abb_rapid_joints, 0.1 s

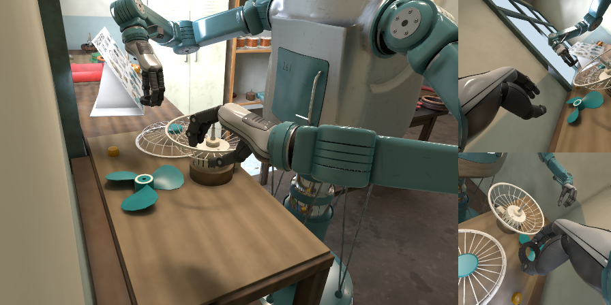R joints 69 40 -50 96 96 -86 -48, 485 -152 182, 2 -1 -100, -10 100 -1, 48, tips 14 15 125, 22 77 126, 4 78 126. L joints 24 63 -22 109 -48 36 111, 491 213 206, 35 -60 -72, -36 62 -70, 28, tips 15 -25 125, 21 -68 125, 4 -69 125. Torso joints 278. Base. Camera 684 630 440, -44 -77 -46, -89 46 6
T_ROB_R: MoveAbsJ [69.1,39.8,-50.0,95.5,95.7,-85.8,-48.2], vmax, fine, tool0;
T_ROB_R: g_MoveTo 47.5;
T_ROB_R: Set_thumb [14.4,15.1,124.6];
T_ROB_R: Set_index [21.7,77.5,125.6];
T_ROB_R: Set_middle [4.2,77.7,125.5];
T_ROB_L: MoveAbsJ [24.2,63.4,-21.5,109.2,-47.6,35.8,110.9], vmax, fine, tool0;
T_ROB_L: g_MoveTo 28.2;
T_ROB_L: Set_thumb [15.2,-25.2,124.6];
T_ROB_L: Set_index [21.1,-68.4,125.1];
T_ROB_L: Set_middle [4.1,-68.5,125.0];
Set_torso [277.5];
Set_base [0.0,0.0,0.0];

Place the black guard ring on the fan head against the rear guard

T_ROB_R: MoveAbsJ [68.8,36.2,-51.8,100.8,95.3,-86.4,-46.1], vmax, fine, tool0;
T_ROB_R: g_MoveTo 32.8;
T_ROB_R: Set_thumb [15.2,32.1,122.4];
T_ROB_R: Set_index [20.5,66.2,123.4];
T_ROB_R: Set_middle [4.2,71.2,124.3];
T_ROB_L: g_MoveTo 28.4;
T_ROB_L: Set_thumb [15.4,-25.4,124.6];
T_ROB_L: Set_index [21.1,-68.2,125.1];
T_ROB_L: Set_middle [4.2,-68.3,125.0];
Set_base [-0.1,-0.2,0.0];
